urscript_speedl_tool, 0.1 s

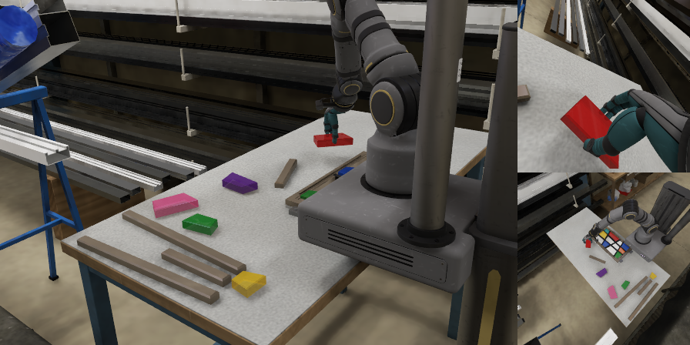R 188 506 1428, -1 100 0, -14 0 99, 45, tips 13 11 105, 18 68 105, 4 69 106. Base. Camera 575, -2 39 92, 100 4 0

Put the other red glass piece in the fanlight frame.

speedl(in_tool([-0.062, -0.050, 0.007, -0.06, 0.05, 1.49]), a=5)
rq_move(161)
set_thumb([0.000, 0.000, 0.000])
set_index([0.000, 0.000, 0.000])
set_middle([0.000, 0.000, 0.000])
set_base([0.000, 0.000, 0.00])
